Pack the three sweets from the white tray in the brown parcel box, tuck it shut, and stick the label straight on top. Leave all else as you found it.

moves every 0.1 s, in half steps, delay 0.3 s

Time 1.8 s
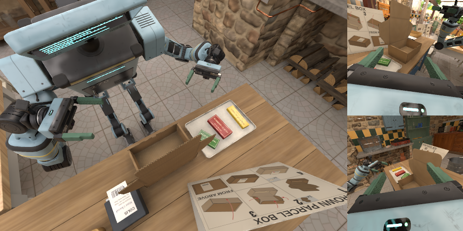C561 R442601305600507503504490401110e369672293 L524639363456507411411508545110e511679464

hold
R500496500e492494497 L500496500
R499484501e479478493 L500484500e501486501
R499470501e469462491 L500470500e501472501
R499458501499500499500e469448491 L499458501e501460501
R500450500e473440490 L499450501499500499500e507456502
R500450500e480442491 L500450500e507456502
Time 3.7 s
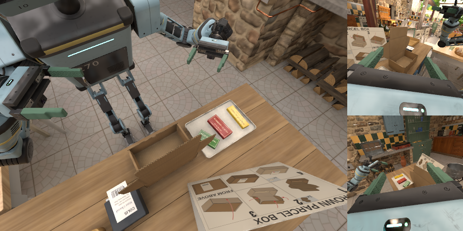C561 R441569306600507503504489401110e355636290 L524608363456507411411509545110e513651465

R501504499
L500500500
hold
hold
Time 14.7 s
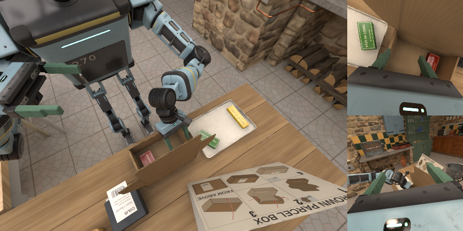C561 R442567305600507503504490401110e350630293 L505657306527587460423495437074e523628392

L574518551506486497500
L570524532500482500500
L566522500497478503500
L558514471498476507500
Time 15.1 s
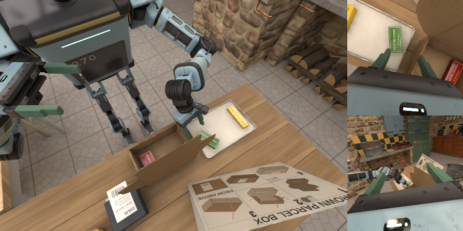C561 R442567305600507503504490401110e350630293 L522658321534589470428504430074e531625405

L542508465498480507500
L526502475499486504500
L511500489
L504498496500498500500
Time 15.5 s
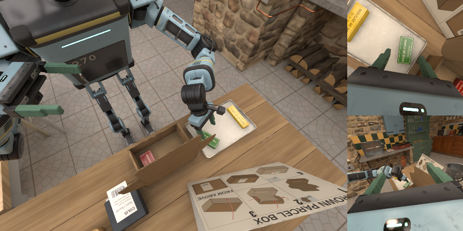C561 R442567305600507503504490401110e350630293 L536662320536590475441501420074e532625408

hold
hold
L500510500500500500495
L499520501
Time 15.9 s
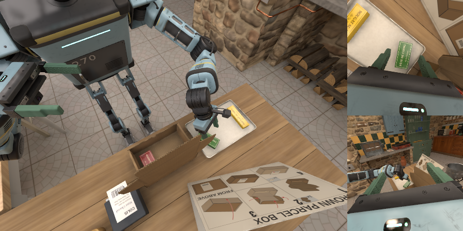C561 R442567305600507503504490401110e350630293 L539662317535590476444500417074e531625405

L499536501
L501548501
L501552501
L500544500
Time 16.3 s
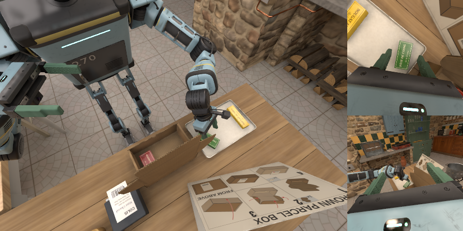C561 R442567305600507503504490401110e350630293 L539665317536590476444500417069e531626405

L499538501
L500532500
L500524500
L500514500
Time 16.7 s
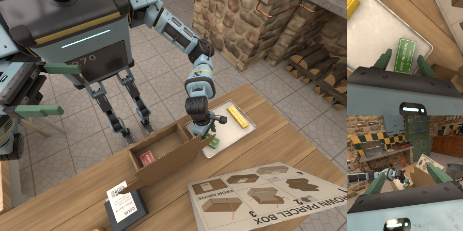C561 R442567305600507503504490401110e350630293 L539676317535590476444500417069e529630406

L500506500
hold
hold
L500500500500500500471
